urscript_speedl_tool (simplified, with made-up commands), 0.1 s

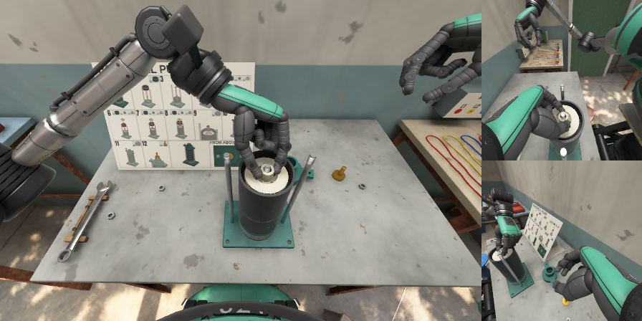R 292 160 278, -45 84 -30, -57 0 82, 16, tips 16 31 124, 24 62 126, 6 63 125, -10 40 66, -21 39 60. L 41 237 177, 15 84 -53, -96 -1 -28, 7, tips 16 -32 124, 15 -63 125, 7 -45 63, -10 -43 56, -22 -42 51. Base. Head 0 45. Camera 475, 0 77 63, 100 0 0

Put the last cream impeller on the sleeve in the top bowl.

right: speedl(in_tool([0.000, 0.000, 0.000, 0.00, 0.00, 0.00]), a=5)
right: rq_move(213)
right: set_thumb([0.000, 0.000, 0.000])
right: set_index([0.000, 0.000, 0.000])
right: set_middle([0.000, 0.000, 0.000])
right: set_ring([0.000, 0.000, 0.000])
right: set_little([0.000, 0.000, 0.000])
left: speedl(in_tool([0.000, 0.000, 0.000, 0.00, 0.00, 0.00]), a=5)
left: rq_move(240)
left: set_thumb([-0.005, 0.036, 0.010])
left: set_index([-0.005, -0.035, 0.010])
left: set_middle([0.000, 0.000, 0.000])
left: set_ring([0.000, 0.000, 0.000])
left: set_little([0.000, 0.000, 0.000])
set_base([0.000, 0.000, 0.00])
set_head([0.00, 0.00])
